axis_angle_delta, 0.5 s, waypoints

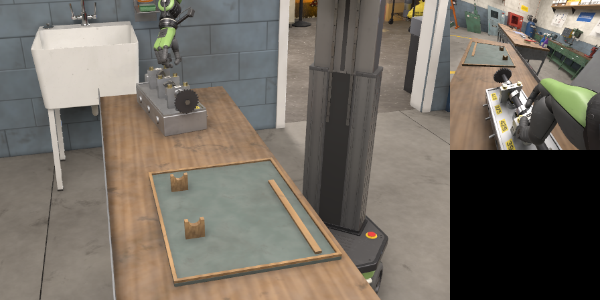R 388 -468 1032, -1 28 -96, 100 4 0, 10, tips 17 29 107, 18 65 108, 6 43 74, -10 41 66. Base. Camera 1880 534 1562, -79 -43 -43, -47 88 -1

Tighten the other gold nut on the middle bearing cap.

position: -0.2 0.0 0.1; rotation: 0.21 -0.98 0.05 0.2; thumb: 0.0 0.0 0.0; index: 0.0 0.0 0.0; middle: 0.0 0.0 -0.1; ring: 0.0 0.0 0.0
base: 0.3 0.0 1.0
